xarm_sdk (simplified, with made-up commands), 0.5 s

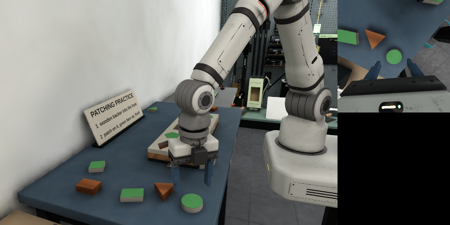R 382 369 66, 0 0 -100, -83 -56 -1, 74. Base. Camera 294 863 420, 27 -91 -32, -96 -28 -1
arm.set_servo_cartesian([382.5, 369.0, 66.3, -179.7, 0.0, -56.2])
arm.set_gripper_position(569)
base.move(0.0, 0.0, 0.0)

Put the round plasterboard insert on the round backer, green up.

arm.set_servo_cartesian([381.6, 368.3, 24.5, -179.7, 0.0, -58.2])
arm.set_gripper_position(538)
base.move(0.2, 0.0, 0.0)
